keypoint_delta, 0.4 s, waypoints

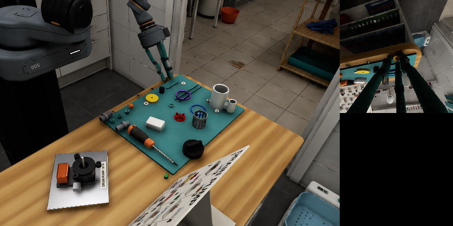R 45 650 982, 44 81 -39, 28 29 91, 26. Base. Camera 672, 5 65 75, 100 -8 0

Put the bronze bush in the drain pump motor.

R501502499503503508497497488 B500500500
